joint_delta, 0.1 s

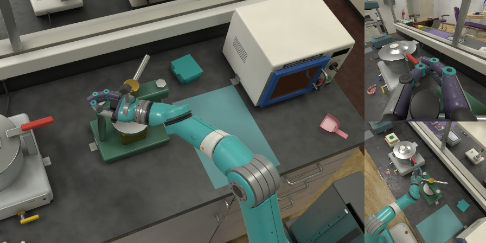R joints 77 26 92 98 46 -45, 321 -539 1193, 76 -63 -18, -64 -77 0, 0, tips 0 10 116, 10 -1 122, -10 -1 121. Torso joints 566. Camera 476 97 2157, -30 -44 -84, -91 40 12

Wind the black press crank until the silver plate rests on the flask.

R485593351483456575500t500486506i500505502m500505503
